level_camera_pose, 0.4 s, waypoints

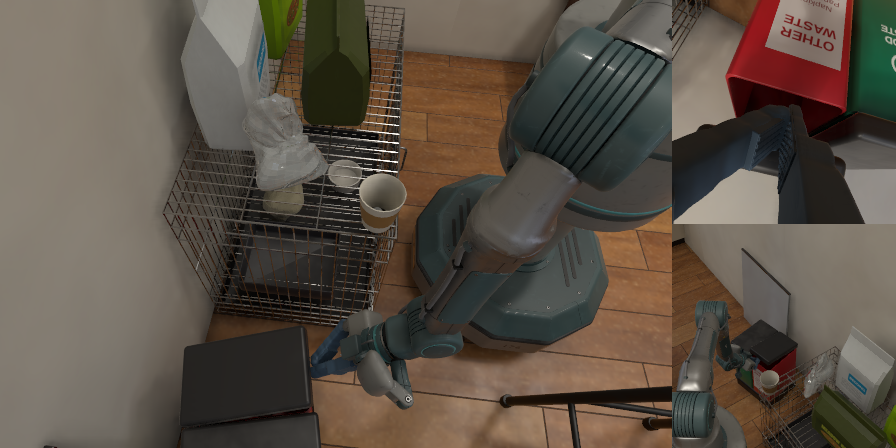R -6 789 183, -71 70 -8, 12 0 -99, 0. Camera 1190, 3 85 52, 100 -4 0
R498697296429570492512500401000

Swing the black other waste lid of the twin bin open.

R489678294428569491512500401000
